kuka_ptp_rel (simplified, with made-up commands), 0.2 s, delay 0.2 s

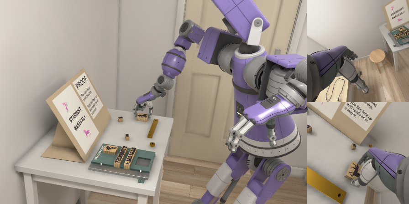R joints 32 100 -74 115 -12 -30 124, 283 -486 24, 0 1 -100, 91 -41 0, 37, tips 15 11 125, 15 82 125, 6 44 75, -10 40 66. L joints 109 122 -61 141 105 -71 13, 269 359 363, 0 0 -100, -98 17 0, 96, tips 15 12 123, 21 -106 124, 4 -106 125, -13 -107 122. Torso joints 477. Base. Camera 746 893 747, -32 -86 -40, -94 32 8

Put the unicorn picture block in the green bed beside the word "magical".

R: PTP_REL {A1 0.09, A2 2.41, A3 0.64, A4 1.97, A5 1.44, A6 0.40, A7 -0.59}
R: GRIP(20.1)
R: SET_thumb({thumb_x 1.0, thumb_y 9.8, thumb_z -2.0})
R: SET_index({index_x 1.0, index_y -8.4, index_z -2.0})
R: SET_middle({middle_x 0.0, middle_y 0.0, middle_z -1.0})
R: SET_ring({ring_x 0.0, ring_y 0.0, ring_z -2.0})
